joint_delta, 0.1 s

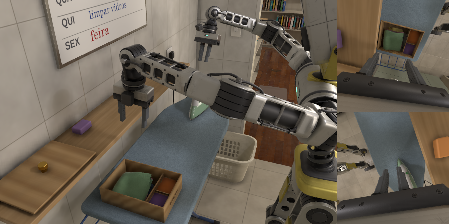R joints 117 55 -99 75 -62 94 -55, 504 -304 1211, 10 34 -94, 98 -21 3, 20. L joints 117 29 -112 49 112 -94 -76, 591 284 1200, 10 -1 -99, -99 5 -10, 66. Torso joints 484. Base. Camera 236 941 1653, 30 -81 -50, -94 -33 -2

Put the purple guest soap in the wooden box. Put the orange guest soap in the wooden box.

R499498500497500500499500 L498498500496500500498500 B502500500
